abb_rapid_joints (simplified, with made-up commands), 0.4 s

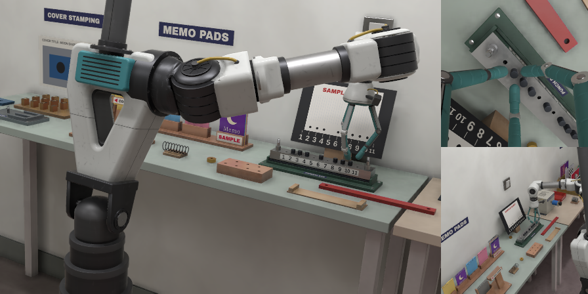R joints 128 56 -122 81 -74 84 90, 618 -359 79, 0 0 -100, -34 94 0, 21, tips 0 -17 199, 14 8 199, -14 8 199. Torso joints 216. Base. Camera -949 -852 530, 83 48 -27, 52 -85 7
MoveAbsJ [127.8,56.1,-121.6,80.5,-74.1,84.5,89.8], v10, fine, tool0;
g_MoveTo 20.7;
Set_thumb [0.0,-16.9,199.0];
Set_index [14.4,8.3,199.1];
Set_middle [-14.4,8.5,199.2];
Set_torso [215.8];
Set_base [0.0,0.0,0.0];

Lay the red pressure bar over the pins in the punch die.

MoveAbsJ [130.2,60.5,-119.6,82.5,-75.6,88.8,68.5], v100, fine, tool0;
g_MoveTo 48.8;
Set_thumb [0.0,-30.8,199.5];
Set_index [26.7,15.9,199.3];
Set_middle [-26.7,15.2,199.4];
Set_base [-0.1,-0.1,0.0];
